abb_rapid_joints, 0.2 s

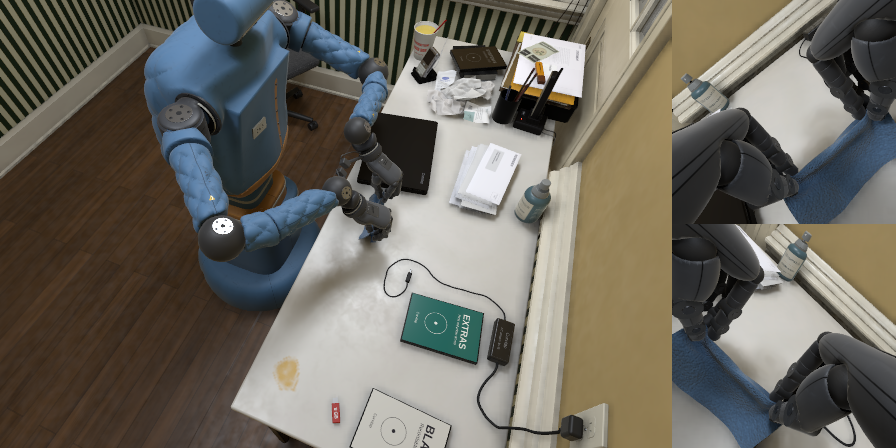R joints 98 49 -102 113 -128 53 -118, 565 -166 65, -2 6 -100, 95 30 0, 0, tips 16 35 124, 24 50 125, 6 52 125, -13 47 121. L joints 79 10 -81 99 33 -89 81, 552 -49 66, 0 -6 -100, -100 5 -1, 0, tips 16 -37 124, 24 -52 126, 6 -53 125, -13 -48 121. Torso joints 242. Camera 709 -804 1025, -22 52 -82, 93 38 0
T_ROB_R: MoveAbsJ [98.1,49.0,-102.2,113.2,-128.5,52.9,-117.7], vmax, fine, tool0;
T_ROB_R: g_MoveTo 0.0;
T_ROB_R: Set_thumb [15.7,34.9,124.4];
T_ROB_R: Set_index [23.7,49.6,124.6];
T_ROB_R: Set_middle [5.6,51.8,125.4];
T_ROB_R: Set_ring [-12.6,47.3,120.8];
T_ROB_L: MoveAbsJ [78.9,10.2,-80.6,98.5,32.8,-88.8,81.1], vmax, fine, tool0;
T_ROB_L: g_MoveTo 0.0;
T_ROB_L: Set_thumb [16.0,-37.2,124.3];
T_ROB_L: Set_index [23.9,-52.3,125.5];
T_ROB_L: Set_middle [5.6,-52.5,124.7];
T_ROB_L: Set_ring [-12.6,-47.5,121.1];
Set_torso [242.2];

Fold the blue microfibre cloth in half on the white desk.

T_ROB_R: MoveAbsJ [96.1,46.6,-102.5,108.0,-129.1,50.3,-119.0], vmax, fine, tool0;
T_ROB_R: Set_thumb [18.9,57.0,116.4];
T_ROB_R: Set_index [22.7,38.4,120.9];
T_ROB_R: Set_middle [5.6,45.1,122.2];
T_ROB_R: Set_ring [-12.2,48.1,120.5];
T_ROB_L: MoveAbsJ [77.8,10.0,-81.1,93.9,31.6,-84.5,79.0], vmax, fine, tool0;
T_ROB_L: g_MoveTo 0.4;
T_ROB_L: Set_thumb [18.5,-58.7,116.5];
T_ROB_L: Set_index [22.9,-40.1,120.9];
T_ROB_L: Set_middle [5.6,-48.0,122.6];
T_ROB_L: Set_ring [-13.1,-48.2,121.1];
